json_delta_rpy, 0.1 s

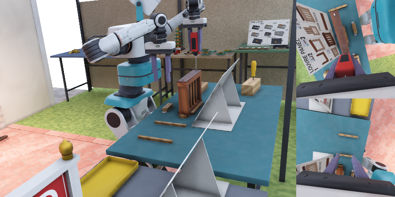R 345 -311 264, 0 0 -100, -100 -5 0, 50. L 345 131 332, 1 0 -100, -100 9 -1, 42. Base. Camera 912 -1405 577, -48 82 -31, 87 49 -8

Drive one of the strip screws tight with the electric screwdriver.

{"left": {"grip": 0.25}}
